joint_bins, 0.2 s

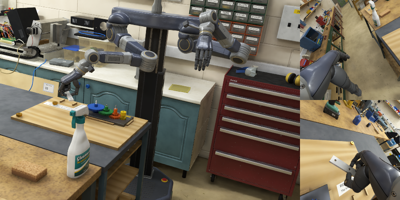R joints -47 72 93 105 -71 -55 -1, 479 -339 107, 1 0 -100, 53 -85 1, 8, tips 18 30 107, 18 63 109, 6 44 63, -10 41 57, -22 41 52. L joints 66 93 -49 108 81 -100 38, 447 278 360, 0 0 -100, -100 0 0, 96, tips 15 12 123, 21 -106 124, 4 -106 125, -13 -107 122, -28 -104 102. Torso joints 650. Base. Camera 2034 261 724, -93 -11 -34, -16 98 11

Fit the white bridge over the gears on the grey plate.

97 125 134 148 154 124 91 0 128 128 128 128 128 128 128 128 128 127 129 127 128 129 127 128 128 128 128 128 128 128 255 128 128 128 128 128 128 128 128 128 128 128 128 128 128 128 128 128 128 128
